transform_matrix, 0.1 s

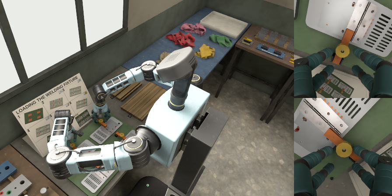R 504 -25 34, 0 -1 -100, 73 68 -1, 35, tips 18 -26 131, 19 26 131, -19 25 131, -19 -25 131. L 506 223 50, 0 0 -100, -37 93 0, 34, tips 19 25 131, 19 -25 131, -19 -25 131, -19 25 131. Base. Camera -150 628 1139, 34 -62 -70, -82 -56 10
right matrix: -0.681 0.732 -0.003 0.504 0.732 0.681 -0.008 -0.025 -0.004 -0.008 -1.000 0.034; gripper: 0.035; thumb: 0.018 -0.026 0.131; index: 0.019 0.026 0.131; middle: -0.019 0.025 0.131; ring: -0.019 -0.025 0.131
left matrix: -0.930 -0.367 -0.003 0.506 -0.367 0.930 0.001 0.223 0.002 0.002 -1.000 0.050; gripper: 0.034; thumb: 0.019 0.025 0.131; index: 0.019 -0.025 0.131; middle: -0.019 -0.025 0.131; ring: -0.019 0.025 0.131
base: 0.000 0.000 0.000

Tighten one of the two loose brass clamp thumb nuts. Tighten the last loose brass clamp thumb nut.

right matrix: -0.682 0.732 -0.004 0.504 0.732 0.682 0.004 -0.023 0.005 0.000 -1.000 0.034; index: 0.019 0.025 0.131; middle: -0.019 0.026 0.131; ring: -0.019 -0.026 0.131
left matrix: -0.931 -0.365 -0.003 0.510 -0.365 0.931 0.001 0.224 0.002 0.002 -1.000 0.037
